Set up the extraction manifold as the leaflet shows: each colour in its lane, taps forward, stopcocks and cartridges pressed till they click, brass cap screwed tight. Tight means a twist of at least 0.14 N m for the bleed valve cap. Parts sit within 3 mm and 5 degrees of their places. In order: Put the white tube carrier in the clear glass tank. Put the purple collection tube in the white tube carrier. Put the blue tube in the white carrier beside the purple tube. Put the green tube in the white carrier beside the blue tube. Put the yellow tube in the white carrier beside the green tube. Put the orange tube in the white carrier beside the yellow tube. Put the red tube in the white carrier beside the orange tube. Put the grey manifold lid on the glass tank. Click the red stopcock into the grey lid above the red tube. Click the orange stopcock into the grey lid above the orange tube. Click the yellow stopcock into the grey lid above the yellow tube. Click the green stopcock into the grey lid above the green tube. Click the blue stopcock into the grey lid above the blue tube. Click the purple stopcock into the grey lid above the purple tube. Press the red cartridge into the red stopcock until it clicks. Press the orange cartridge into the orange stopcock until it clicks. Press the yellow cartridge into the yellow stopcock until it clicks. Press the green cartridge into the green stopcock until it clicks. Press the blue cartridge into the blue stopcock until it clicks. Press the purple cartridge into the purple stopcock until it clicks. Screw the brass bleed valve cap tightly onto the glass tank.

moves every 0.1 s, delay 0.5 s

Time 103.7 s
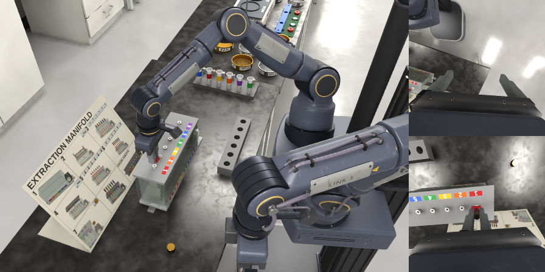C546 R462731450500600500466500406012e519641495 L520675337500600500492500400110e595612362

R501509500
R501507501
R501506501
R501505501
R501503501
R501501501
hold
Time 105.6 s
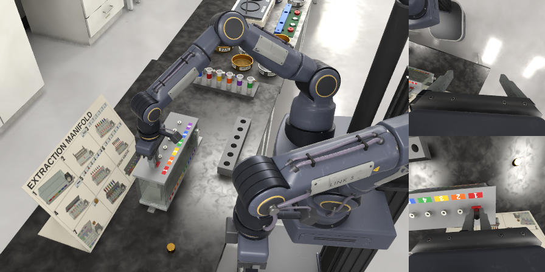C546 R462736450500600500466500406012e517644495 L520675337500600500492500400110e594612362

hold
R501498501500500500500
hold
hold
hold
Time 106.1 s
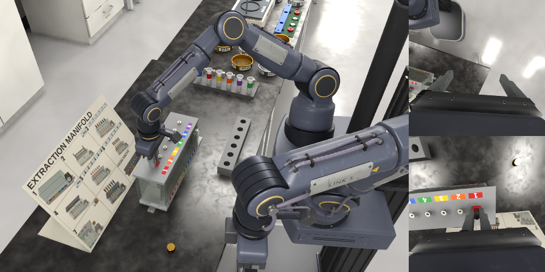C546 R462736450500600500466500406012e517644495 L520675337500600500492500400110e595612362

R501486501
R502473502
R503468506500499500500
R505473514500496500503
R509480529500492500500
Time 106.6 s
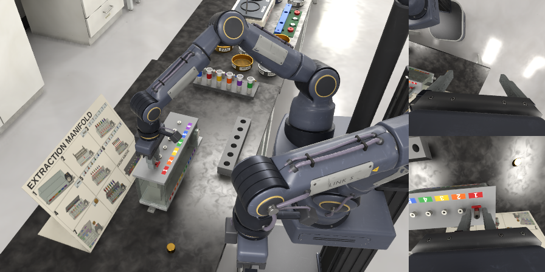C546 R462735450500600500466500406026e517644495 L520675337500600500492500400110e595612362

R514487543500489500500
R517493551500487500500e517486540
R517497555500486500500
R517501556500485499500
R518503555500485499500
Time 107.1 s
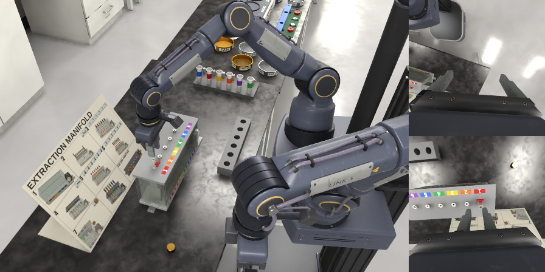C546 R464722456500600500472500404026e523636500 L520675337500600500492500400110e595612362

R518505554500486500500
R517505554500486500500
R517506555500485500500
R517507554500485500500
R517508555500486500500
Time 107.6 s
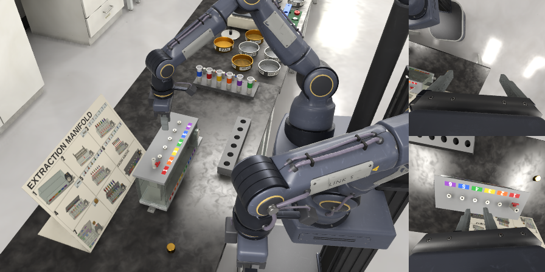C546 R472721484500600500498500400029e534630520 L520675337500600500492500400110e594612362

R517508553500486500500e520502524
R517509554501486500500e519503523
R517510554501485500500
R517510553500485500500
R517510553500486500500
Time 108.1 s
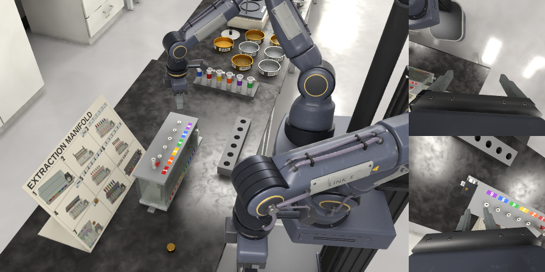C546 R481725512500600499524499403029e546627535 L520675337500600500492500400110e594612362

R517511553500486500500
R517512552501486500500
R517513553501486500500
R516512552500486500500
R516513552500486500500e512516520
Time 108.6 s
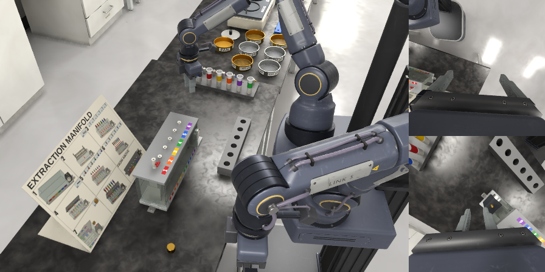C546 R490731541500600499549500413029e556629546 L520674337500600500492500400110e594612362

R517514552500486500500
R517515553501486500500
R517515551501486500500
R517517551501486500500
R517518551500486501500
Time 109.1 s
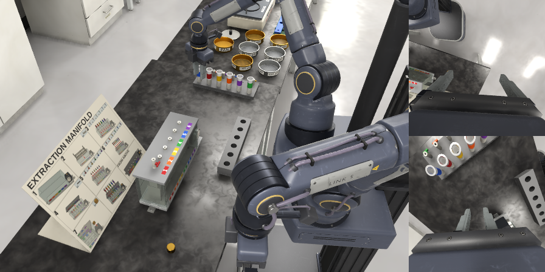C546 R498738569500600499570499428029e562635555 L520675337500600500492500400110e594612362

R516520551500486501500
R515522547501487500500
R512524539501489500500
R510526530501491500500
R506526517
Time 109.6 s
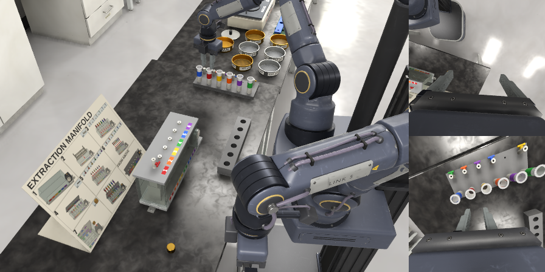C546 R507747597500600500586500448029e566647565 L520674338500600500492500400110e594612362

R502524505
R500514499
R500504499
hold
hold
